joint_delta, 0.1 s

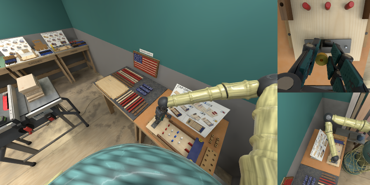R joints 98 37 53 123 -105 -61 -129, 554 -101 941, 2 -1 -100, -61 79 -2, 26. Torso joints 836. Base. Camera 130 12 1685, 69 11 -72, 16 -99 0

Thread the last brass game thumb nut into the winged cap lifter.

R499493477543470512410474 T499 B500500500
